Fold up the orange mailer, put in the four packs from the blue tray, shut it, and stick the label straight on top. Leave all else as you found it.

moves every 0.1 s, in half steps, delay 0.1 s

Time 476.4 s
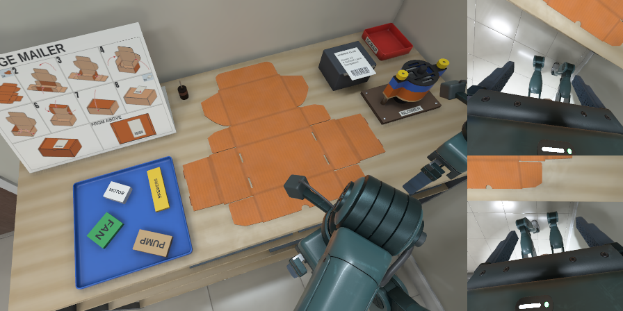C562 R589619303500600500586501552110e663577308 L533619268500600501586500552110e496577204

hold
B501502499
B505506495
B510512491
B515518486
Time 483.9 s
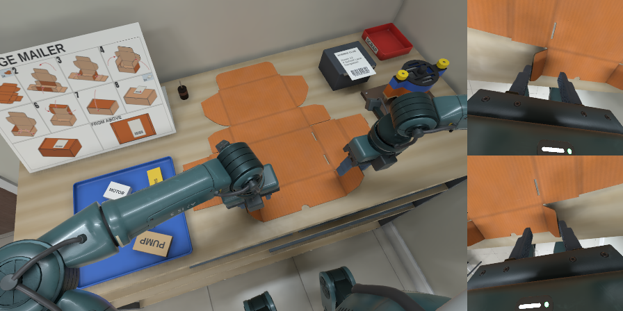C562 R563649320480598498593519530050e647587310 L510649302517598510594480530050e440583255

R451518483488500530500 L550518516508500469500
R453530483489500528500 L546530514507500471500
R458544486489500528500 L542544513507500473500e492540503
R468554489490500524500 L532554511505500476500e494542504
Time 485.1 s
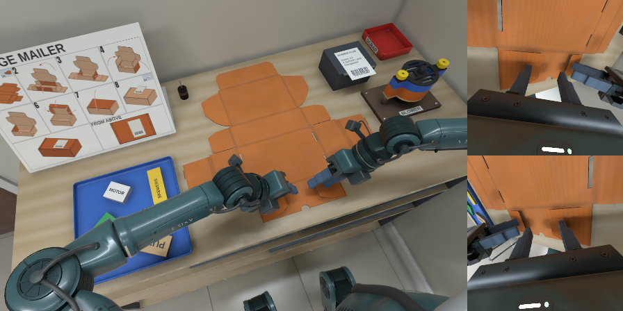C562 R547660315444582486578557525050e650599311 L526660307554582521578442524050e437598254

R522464509509500471500e478452506 L477464493491500529500
R534468511511500468500 L465468490489500532500
R543482515512500464500 L456480487488500536500
R547496523512500464500 L450494491488500536500
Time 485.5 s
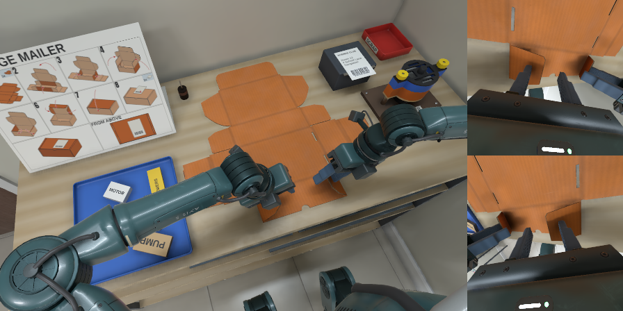C562 R553653316464593492589537528050e646590312 L520653306534593515589463528050e440588257

R533506556509500471500 L441506524491502529500
R518510591509500478500 L432512561493502523500e520492521
R506514608507500483500 L431514582493500517500e522500526
R502512608504500489500 L434512584496500511500e518508524
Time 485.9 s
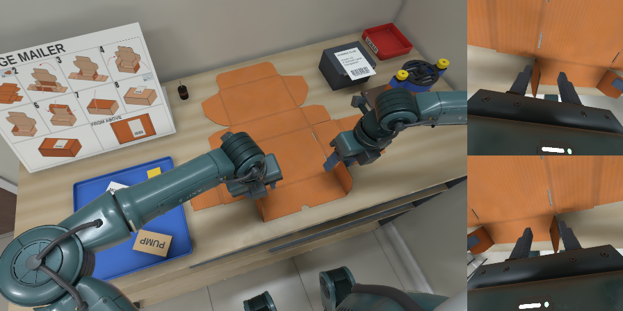C562 R559654330483599498594517530050e639588315 L507654313515599508594483529050e444585261

R502510608503500493500 L434512585499500508500e519516527
R500512608502500494500 L435514586500500506500e521518528
R498512607504500495500 L438514585500500504500
R500512608504500495500 L436512584500500504500
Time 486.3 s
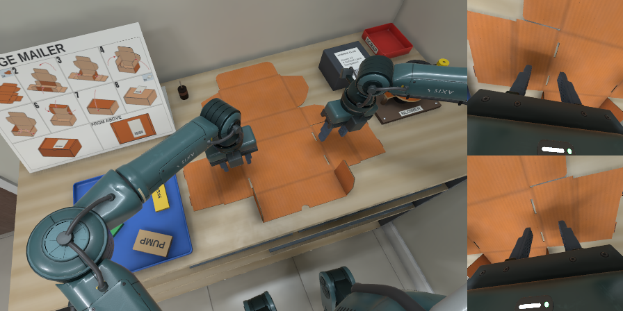C562 R560657353489599500595511530050e630591319 L493656332510599506595489530050e449589267

R499512610504500495500 L435512586500500506500
R499510601 L442512580
R499508562503500499500 L465508551
R500504522 L486504518
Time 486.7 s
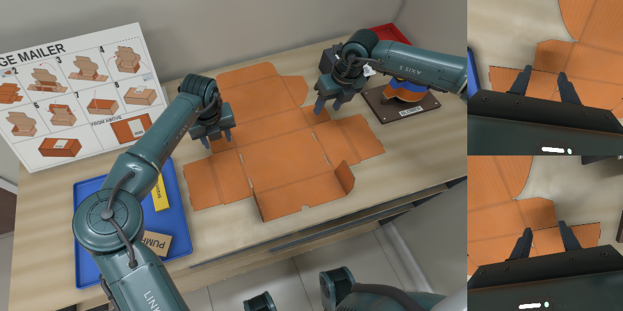C562 R560659374492600501595508530050e617595321 L480659349507600505595492530050e458595275

hold
hold
R499500502
hold
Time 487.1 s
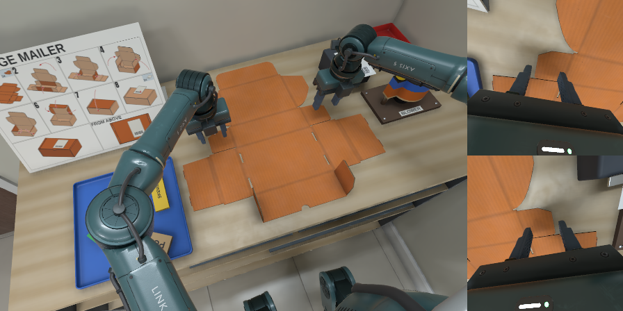C562 R560659375492600501595507530050e617595321 L480659350507600506595492530050e458595275

R498508499 L500508500
R499526497 L499524502
R501536498 L499534502
R503532499 L500530500
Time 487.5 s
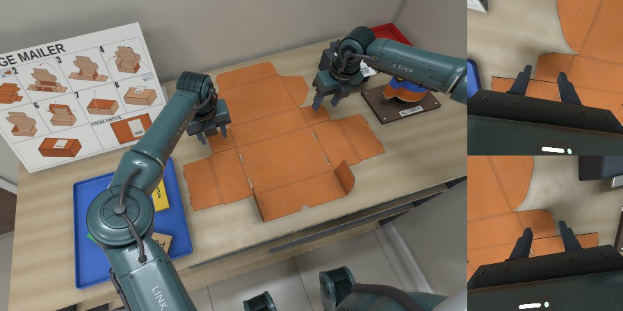C562 R560663375492600502595507530050e617597322 L480662350506600506595492530050e458597275

R500522500 L500522500
R500516500 L500516500
R496512499 L504510501
R489506496 L511506504
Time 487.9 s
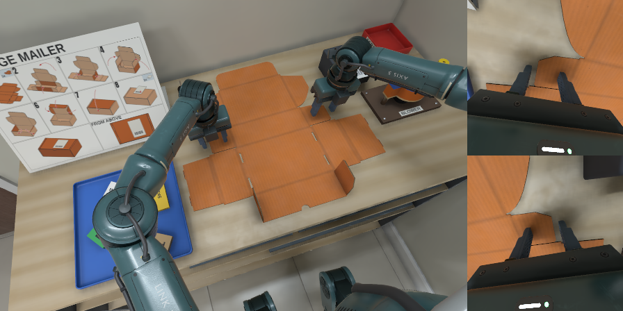C562 R560667375492600502595507530050e617599322 L480666350506600506595492530050e458599275

R483504493e487492501 L517506505500500500500
R480504492e487494501 L521506506
R484500496 L517500505
R493490497 L514492503
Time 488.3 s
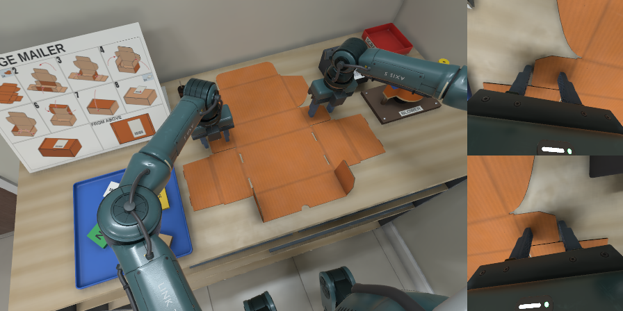C562 R558667374492600502595507530050e615598322 L482666350505600505595494530050e460599276

R493480497 L509480504
R489468496 L511468504
R484464496 L516464504
R479460494 L521462506
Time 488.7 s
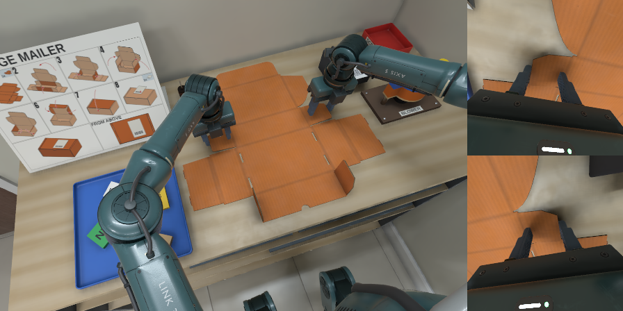C562 R557662374493600502595506530050e615595322 L482662351505600505595494530051e460596276

R473460491498500506500 L529460509502500494500
R468460489496500509500 L534460511504500489500
R462468487494500515500 L540468512504502484500
R453474483492498520500 L548474515506502479500
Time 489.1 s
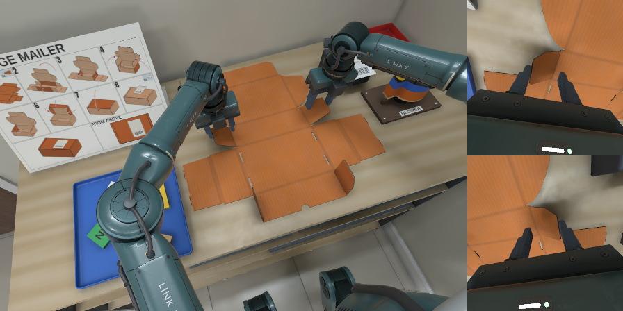C562 R553654373489599501595510529050e613593321 L487653352509599507595490530051e462593277

R447484481492498525500 L555482518508500475500e504498501
R445498482491500529500 L555498518509500471500
R449512482489500528500 L553512517507500471500
R451526483487500527500 L552526516506500470500
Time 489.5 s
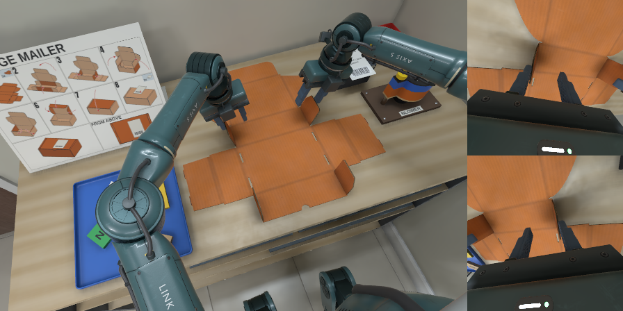C562 R543648370472596496591528529050e613594322 L497647355525596513592472529050e462594277

R455538484487500527500 L548538515507500471500
R464550488488500525500 L539550511507500473500
R469544492490500524500 L532546513508500475500
R476528490494500521500 L527528507508500480500
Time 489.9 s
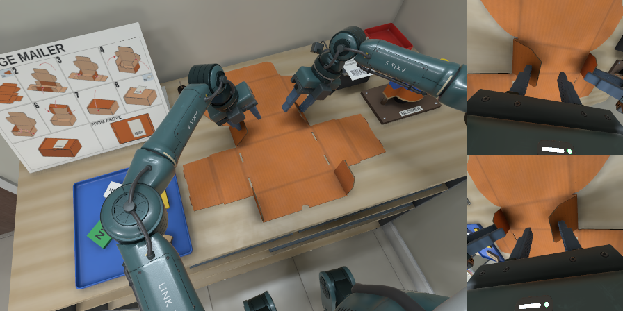C562 R534655367455589489585546526050e614603322 L506654358543589517584454527050e460602277

R483528493495500517500 L517528505507500483500
R488528497496500516500 L509528504505500483500
R494520500497500512500 L504520501503500488500
R498508499498500506500 L502510501
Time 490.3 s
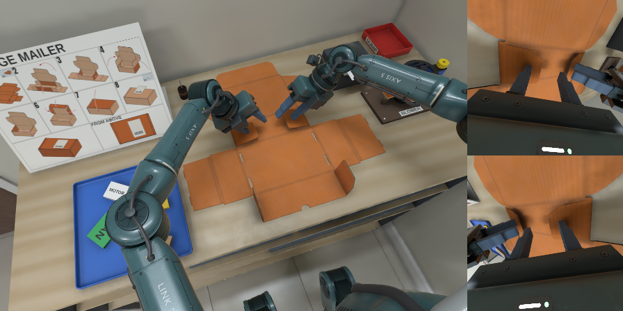C562 R531660366445582487579557525050e616608322 L509659359553582520579443524050e459608276

R502496501500500496500 L500498500498500506500
R506482502505500483500 L494482498494500515500
R517468507510500474500 L483466495492500525500
R529460509511500468500e483444500 L470460490491502533500
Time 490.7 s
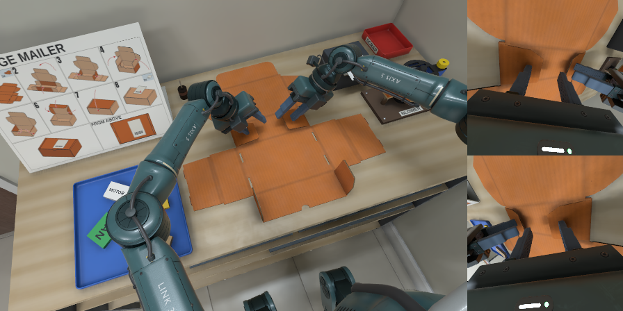C562 R532658366450586488582552526050e614604322 L508657359549585519581448526050e461603277

R542472514511500466500e483448500 L460472486488500536500
R549488517512500464500e486458497 L452490485488500536500
R545508518510500463500 L453506488484500535500
R532520522510500465500 L461516495479502530500
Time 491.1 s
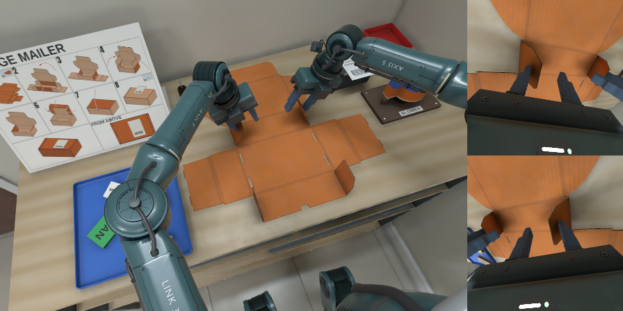C562 R541653369473596495592527529050e610595322 L499653356525596511592473529050e465596279

R525532525506500468500 L468524498476504527500
R524532527506500468500 L470526499474502526500
R516524519504498474500 L478518500481502520500
R507512509 L492508499
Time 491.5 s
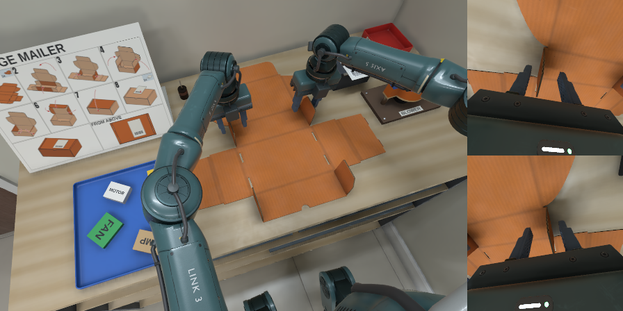C562 R546659374497600500595503530050e599596321 L492657356505600494595497530050e481599285

L496502499499500504500
hold
L502500501
hold
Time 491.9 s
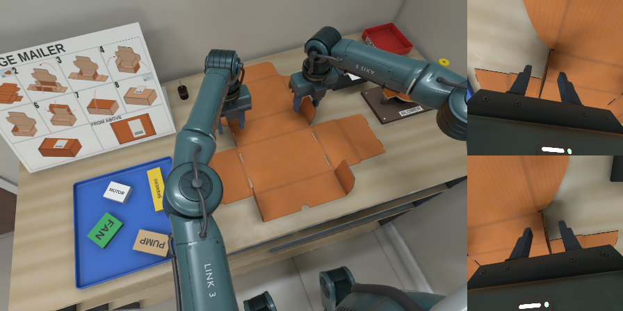C562 R547660374500600500595500530050e599597321 L492657355502600492595500530050e481599286

R500500500500500500474 L500500500500500500460
R501498498 L500498500500500500460
L500498500500500500460
L502498501500500500462
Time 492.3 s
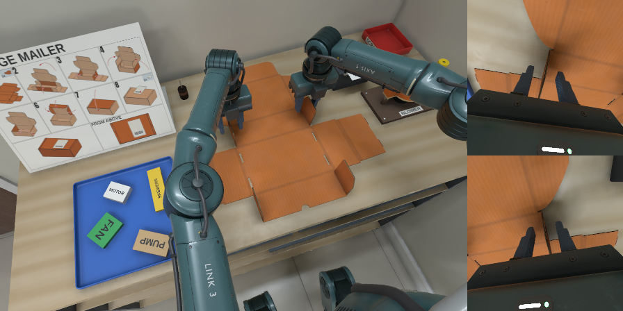C562 R547660374500600500595500530030e599596321 L492657356502600492595500530033e481599286

hold
hold
hold
hold
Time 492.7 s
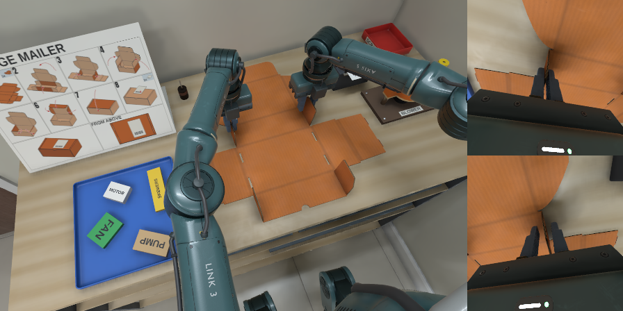C562 R547660374500600500595500530024e599596321 L492657356502600492595500530003e482599286

R502498490494500498500 L500498496511500504500
R505494483487500495500 L501494492523500507500
R507492477483500493500 L500492489527500507500
R508494475481500493500 L503492488529500509500
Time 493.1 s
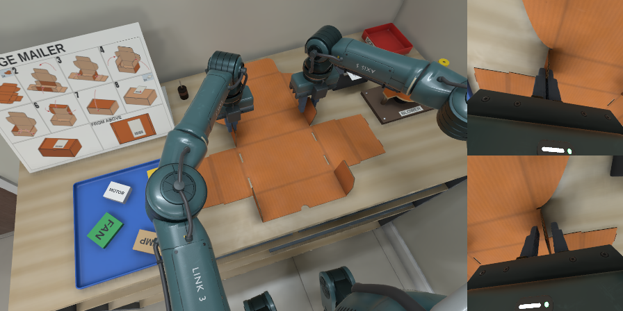C562 R547659372502600495595500530024e598596321 L492656355499600500595501530002e473595283

R510494474479502494500 L505492487530500510500e448458464
R507494471479500494500 L505492487532502511500
R510496470481500493500 L504494484532502511500
R510496470481500493500 L504494484532502511500
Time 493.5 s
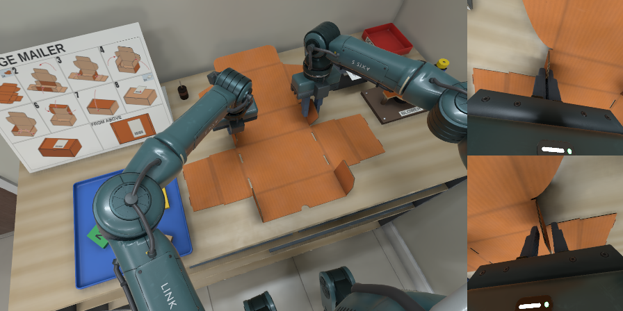C562 R549658366506598479595500530024e594598320 L493654352492596525595500530002e460585274

R512496470480500492500 L504496484532500511500
R510498470479500494500 L504498484530500510500
R510500470481500494500 L504498484530500510500
R510500470481500493500 L504500484530500512500
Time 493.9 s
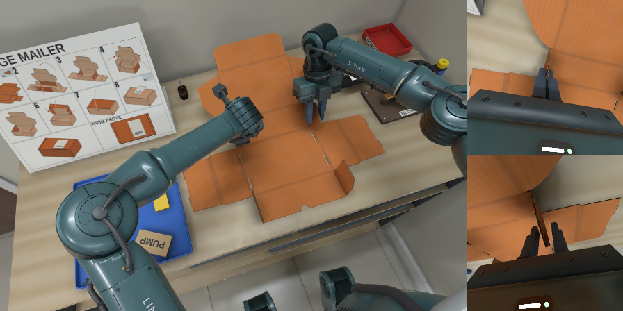C562 R551657359511593465595500530024e592600320 L494653348485587547595500530002e455580269

R510502470480500492500 L506500485530502512500
R510504470480500492500 L506502485530502510500
R506502479486500497500 L504502491521500506500e500500500
L501502496509500504500
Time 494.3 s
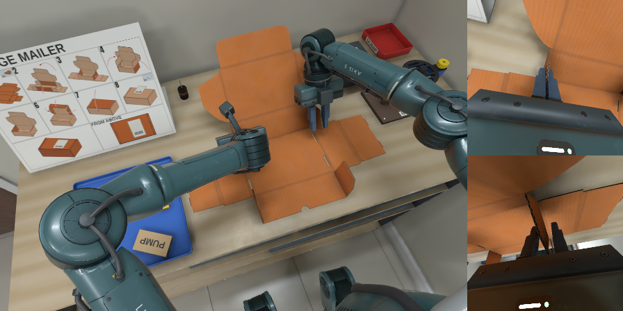C562 R553657353515587453595500530024e590602320 L495652345481575563595500530002e454579267

R503500499498500499500
hold
R500500500500500500476
hold
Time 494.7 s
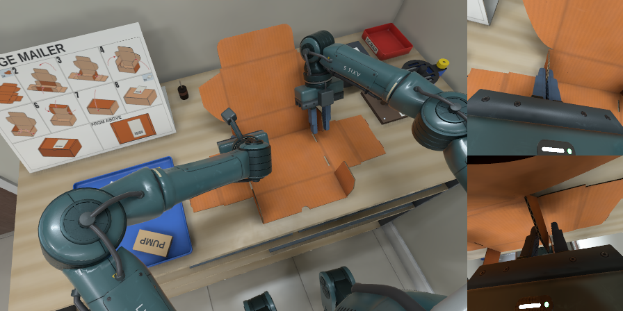C562 R553657352516586451595500530024e590603320 L495652345480572566596500530002e454579267

hold
hold
hold
R502502501501500498500
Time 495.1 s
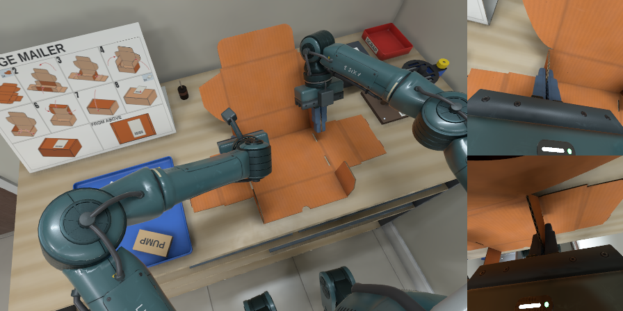C562 R553657352515586451595501530002e591602320 L495652345480572566596499529002e454579267

hold
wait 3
L497502501499498502534
L497500501
hold
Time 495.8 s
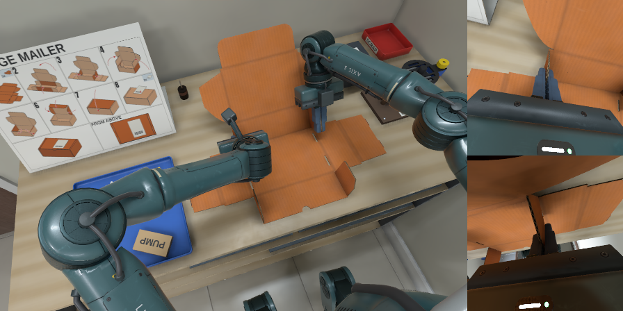C562 R553657352515586450595501530002e591603320 L495652345479572566595500530012e454579268

R500502500503500499500 L502496494
R501506498512500503500 L513494456496500499500
R504512495525498508500 L528492414491500496500
R506516491535498510500 L536492394486500497500
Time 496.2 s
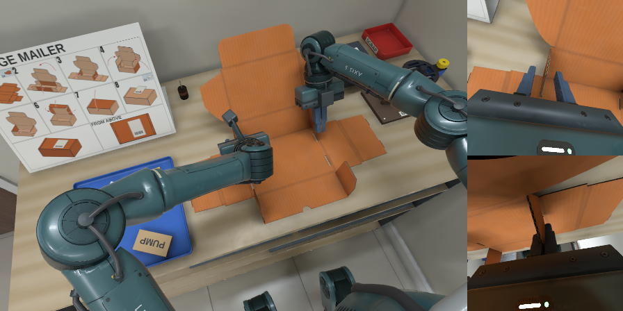C562 R553658352514588455595500530002e598600321 L497652338480574565595500530036e452577265

R504520489540500512500 L535498391486500497500e495476481
R504522489542500514500e584466499 L534508393488500497500e498482488
R504524491542500514500 L534518393491500496500e503492499
R503524493540500514500 L533530397491500496500
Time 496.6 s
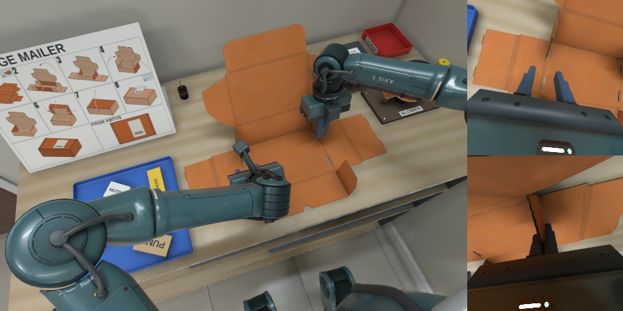C562 R554661350506598479595500530002e613594322 L504651318482579559595500530036e452574263

R502522494538500513500 L531536407492500499500
R502522494534500511500 L519526443
R500520494529498509500 L508510480
R500518496517498507500 L501502498
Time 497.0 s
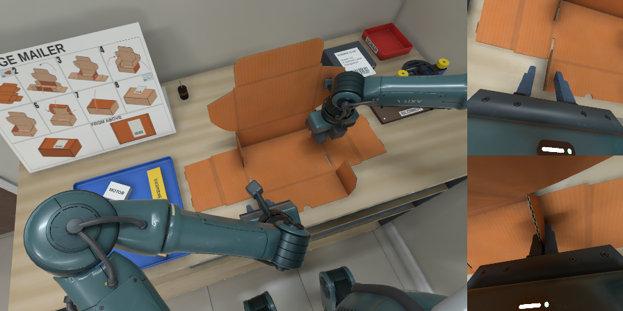C562 R555665349496599512595500530002e626590319 L509658299483582555596500529036e454576266

R499518497
R499516497498500499500
hold
hold
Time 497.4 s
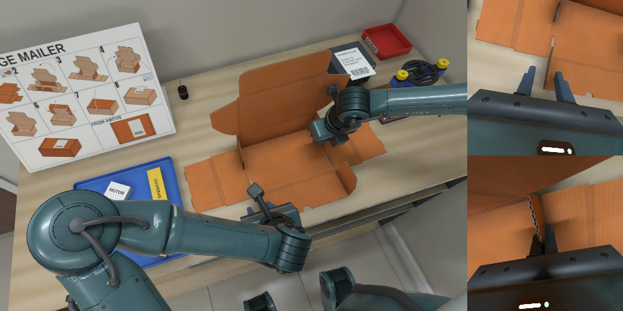C562 R555666349494598519595500530002e627590319 L510658299483582555596500530036e454575266

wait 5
L503502503500498500464
L505502504
hold
hold
